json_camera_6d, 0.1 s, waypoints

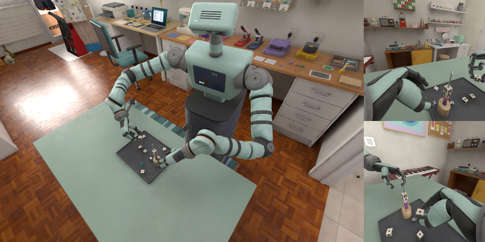R -198 77 755, 70 58 43, -19 72 -66, 4, tips 13 27 104, 13 49 105, 6 38 53. L -75 152 676, -51 17 84, 64 -57 51, 30, tips 13 -18 104, 18 -61 105, 4 -60 105. Base. Camera 718, -5 -69 -73
{"right": {"position": [-0.198, 0.077, 0.755], "rotation": [0.690, -0.382, -0.615, -0.192, 0.723, -0.664], "gripper": 0.004, "thumb": [0.013, 0.027, 0.104], "index": [0.013, 0.049, 0.105], "middle": [0.006, 0.038, 0.053]}, "left": {"position": [-0.075, 0.152, 0.676], "rotation": [-0.573, -0.800, -0.179, 0.643, -0.574, 0.507], "gripper": 0.030, "thumb": [0.013, -0.018, 0.104], "index": [0.018, -0.061, 0.105], "middle": [0.004, -0.060, 0.105]}, "base": [0.000, 0.000, 0.000]}

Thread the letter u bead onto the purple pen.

{"right": {"position": [-0.176, 0.076, 0.721], "rotation": [0.641, -0.275, -0.717, -0.400, 0.677, -0.617], "gripper": 0.000, "thumb": [0.014, 0.042, 0.099], "index": [0.015, 0.035, 0.100], "middle": [0.006, 0.038, 0.054]}, "left": {"position": [-0.075, 0.152, 0.676], "rotation": [-0.573, -0.800, -0.179, 0.643, -0.574, 0.507], "gripper": 0.030, "thumb": [0.013, -0.018, 0.104], "index": [0.018, -0.061, 0.105], "middle": [0.004, -0.061, 0.105]}, "base": [0.000, 0.001, -0.001]}
